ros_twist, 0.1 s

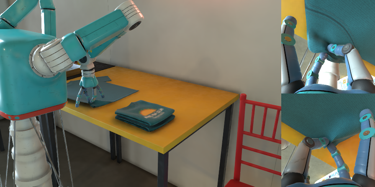R 279 -121 33, 1 0 -100, 2 -100 0, 1, tips 0 -8 122, 76 0 122, 0 6 121, -76 0 122. L 216 156 34, -15 1 -99, 98 -13 -15, 2, tips 0 8 121, 75 0 122, 0 -7 121, -75 0 122. Base. Camera -440 -1147 534, 67 65 -36, 69 -72 -1

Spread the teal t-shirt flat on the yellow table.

right_twist: {linear: {x: 0.004, y: 0.002, z: 0.002}, angular: {x: 0.00, y: 0.00, z: 0.00}}
right_gripper: {position: 0.000}
right_thumb: {thumb_x: 0.000, thumb_y: 0.000, thumb_z: 0.000}
right_index: {index_x: 0.000, index_y: 0.000, index_z: 0.000}
right_middle: {middle_x: 0.000, middle_y: 0.000, middle_z: 0.000}
right_ring: {ring_x: 0.000, ring_y: 0.000, ring_z: 0.000}
left_twist: {linear: {x: 0.000, y: 0.000, z: 0.000}, angular: {x: 0.00, y: 0.00, z: 0.00}}
left_gripper: {position: 0.000}
left_thumb: {thumb_x: 0.000, thumb_y: 0.000, thumb_z: 0.000}
left_index: {index_x: 0.000, index_y: 0.000, index_z: 0.000}
left_middle: {middle_x: 0.000, middle_y: 0.000, middle_z: 0.000}
left_ring: {ring_x: 0.000, ring_y: 0.000, ring_z: 0.000}
cmd_vel: {linear: {x: 0.000, y: 0.000}, angular: {z: 0.00}}
